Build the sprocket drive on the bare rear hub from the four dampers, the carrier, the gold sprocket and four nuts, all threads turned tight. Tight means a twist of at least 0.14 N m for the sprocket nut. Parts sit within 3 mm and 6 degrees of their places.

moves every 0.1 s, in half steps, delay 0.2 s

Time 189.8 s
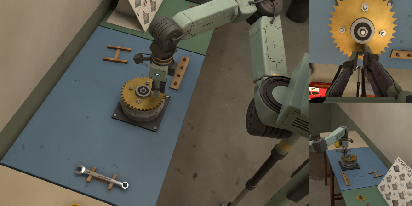C552 R521697415500600500525500597012e600640459

R500508500
R500508500
R501510501
R501508501
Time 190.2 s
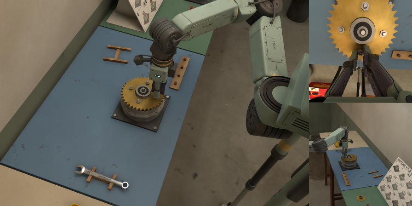C552 R521698415500600500525500597012e600641459

R500504500
hold
hold
R499504499500538500500e496504501
R499504496500578500500e496504501
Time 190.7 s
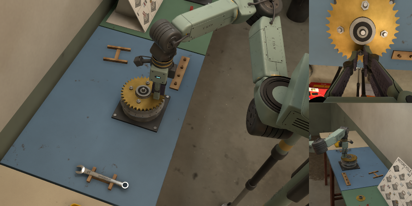C552 R521699415500600500525500597012e600641459

R497504497500598500500e493506501
R497504497500602500500e494502500
R497504497500604500500e496498499
R496502499500586500510e490508502
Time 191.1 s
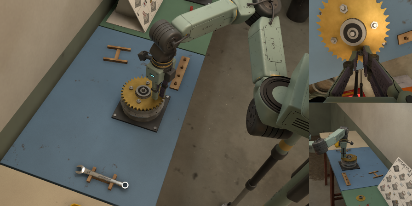C552 R521699415500600500577500564012e599642459

R500502500500512500506
R501498501500434500500
R506498503500394500500e489552514
R503498503500386500500
